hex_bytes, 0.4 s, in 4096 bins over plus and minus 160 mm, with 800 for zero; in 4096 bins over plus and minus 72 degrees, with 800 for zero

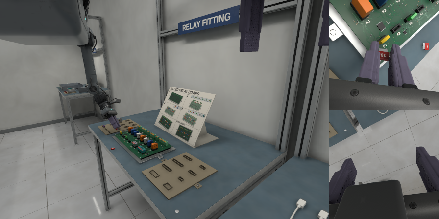R 146 -19 228, 0 100 0, 34 0 -94, 94. L -307 377 989, 50 77 -39, -21 -33 -92, 18. Base. Camera 443, -1 28 96, 100 4 0

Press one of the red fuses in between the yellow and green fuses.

80080080080080080000096E71F82C8585965A8FFF800800800
